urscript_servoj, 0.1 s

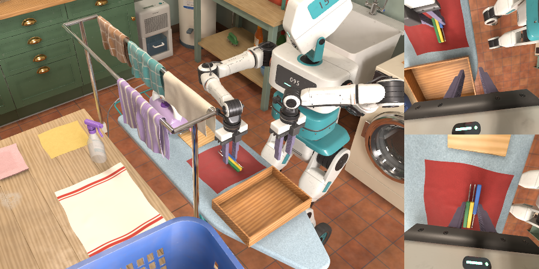R joints 88 14 -82 85 -92 97 166, 474 -24 904, 0 0 -100, -100 9 0, 35. L joints 144 35 -129 112 -51 75 140, 390 170 1018, 0 0 -100, -99 12 0, 44. Torso joints 310. Base. Camera 1356 843 2102, -49 -58 -66, -76 65 -1
servoj([1.5385, 0.2460, -1.4381, 1.4779, -1.6133, 1.6942, 2.8931]) # right
rq_move(185) # right
servoj([2.5141, 0.6101, -2.2481, 1.9528, -0.8832, 1.3142, 2.4357]) # left
rq_move(167) # left
set_torso([0.310])
set_base([0.000, 0.000, 0.0000])

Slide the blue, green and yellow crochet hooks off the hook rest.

servoj([1.5320, 0.2467, -1.4423, 1.4797, -1.6195, 1.6880, 2.8936]) # right
rq_move(192) # right
